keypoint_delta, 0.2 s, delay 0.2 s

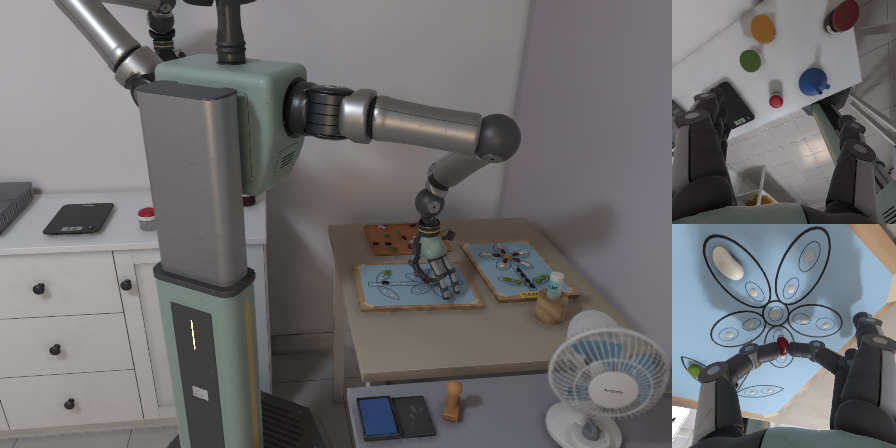R 263 808 1292, 6 100 -6, 64 -8 -77, 7, tips 0 -14 129, 23 82 143, 0 11 130, -23 82 143. L -508 412 1701, 0 100 0, 91 0 -42, 126, tips 0 76 145, 23 -74 147, 0 -74 147, -23 -74 147. Base. Camera 839, 1 44 90, 100 -1 0

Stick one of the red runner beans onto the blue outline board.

R498516503505498495496500506t500503498i500500500m500496498r500500500 L500500500500500500500500500
